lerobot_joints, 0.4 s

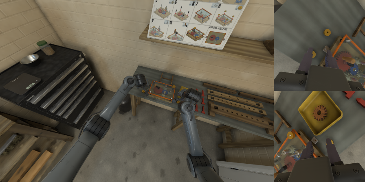R joints 19 11 -6 99 36 -90 29, 597 -352 83, 47 -17 -87, -79 -53 -32, 35. L joints 55 -8 -35 48 -41 -62 85, 706 -62 84, 47 -18 -86, 10 -96 26, 35. Torso joints 666. Base. Head 0 56. Camera 231 0 707, 56 0 -83, 0 -100 0
{"right_j1.pos": 19.2, "right_j2.pos": 11.2, "right_j3.pos": -5.6, "right_j4.pos": 99.2, "right_j5.pos": 36.2, "right_j6.pos": -90.3, "right_j7.pos": 28.8, "right_grip.pos": 38, "left_j1.pos": 55.3, "left_j2.pos": -7.7, "left_j3.pos": -34.7, "left_j4.pos": 47.8, "left_j5.pos": -40.6, "left_j6.pos": -62.0, "left_j7.pos": 84.9, "left_grip.pos": 37, "t1.pos": 666.1, "forward.pos": 0.0, "left.pos": 0.0, "turn_left.pos": 0.0, "pan.pos": -0.1, "tilt.pos": 56.0}

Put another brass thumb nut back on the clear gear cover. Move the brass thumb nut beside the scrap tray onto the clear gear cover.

{"right_j1.pos": 22.8, "right_j2.pos": 8.4, "right_j3.pos": -8.2, "right_j4.pos": 94.8, "right_j5.pos": 34.7, "right_j6.pos": -88.8, "right_j7.pos": 28.6, "right_grip.pos": 38, "left_j1.pos": 52.7, "left_j2.pos": -3.9, "left_j3.pos": -32.0, "left_j4.pos": 53.3, "left_j5.pos": -42.1, "left_j6.pos": -65.0, "left_j7.pos": 87.0, "left_grip.pos": 37, "t1.pos": 666.1, "forward.pos": -1.9, "left.pos": 6.8, "turn_left.pos": -3.7, "pan.pos": -0.1, "tilt.pos": 56.0}
